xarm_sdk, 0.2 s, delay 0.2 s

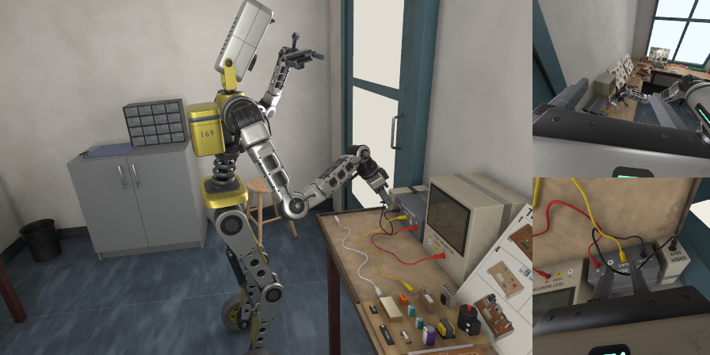R 497 -307 123, 49 -10 -87, 21 98 0, 28. L 390 101 588, 10 -99 -12, -98 -8 -16, 110. Base. Camera -144 -1227 666, 21 90 -37, 96 -26 -9
right.set_servo_cartesian([497.4, -306.6, 123.5, 179.9, 29.9, 167.9])
right.set_gripper_position(217)
left.set_servo_cartesian([390.5, 101.4, 587.6, -127.8, -78.3, -136.8])
left.set_gripper_position(850)
base.move(0.0, 0.0, 0.0)

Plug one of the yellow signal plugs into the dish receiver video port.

right.set_servo_cartesian([491.9, -306.0, 126.2, 179.9, 29.9, 168.0])
right.set_gripper_position(521)
left.set_servo_cartesian([390.0, 101.5, 587.5, -127.8, -78.3, -136.7])
base.move(0.1, 0.0, 0.0)
